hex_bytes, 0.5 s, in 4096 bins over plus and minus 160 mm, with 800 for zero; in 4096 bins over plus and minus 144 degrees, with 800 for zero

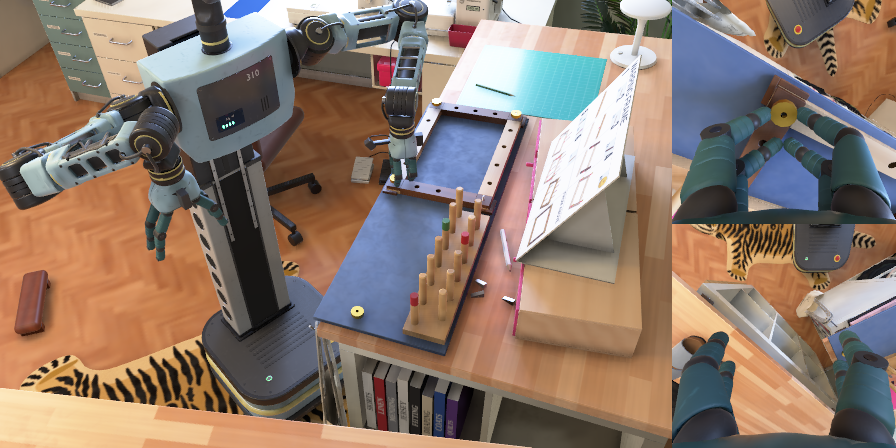R -349 832 887, 0 100 0, 79 0 62, 112, tips 19 -66 131, 19 66 131, -19 66 131, -19 -66 131. L 74 1079 1302, 0 100 -1, -10 0 99, 23, tips 19 20 131, 19 -20 131, -19 -9 128, -19 7 128. Base. Camera 2049, -6 69 73, 100 9 0

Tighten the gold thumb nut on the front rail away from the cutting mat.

8008008008008008000008008008008008008008008008008008008008788C87FD8007FB4F0B438018518078007AE808800782811800891818800800800
